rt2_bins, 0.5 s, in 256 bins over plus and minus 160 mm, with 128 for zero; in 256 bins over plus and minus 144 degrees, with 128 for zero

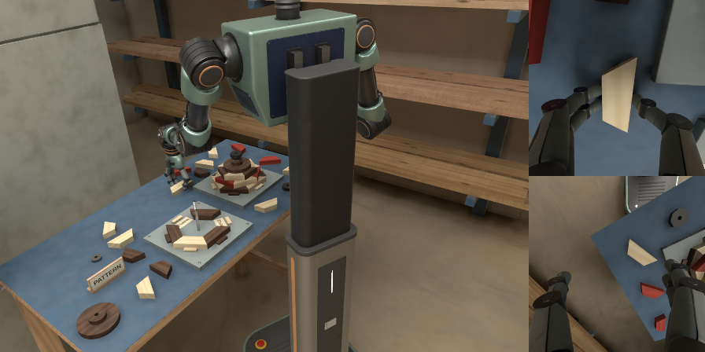R 376 -301 183, 0 0 -100, 0 100 0, 126, tips 0 -75 146, 12 74 147, -12 74 147. L 546 242 23, 0 0 -100, -91 -42 0, 39, tips 0 28 145, 12 -28 146, -12 -27 147. Base. Camera -916 583 883, 77 -39 -50, -48 -88 -6

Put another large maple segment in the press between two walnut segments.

0 128 128 128 128 128 128 0 128 128 128 128 128 128 128 128 128 123 129 145 128 128 123 212 128 121 127 128 133 127 128 132 127 128 128 128
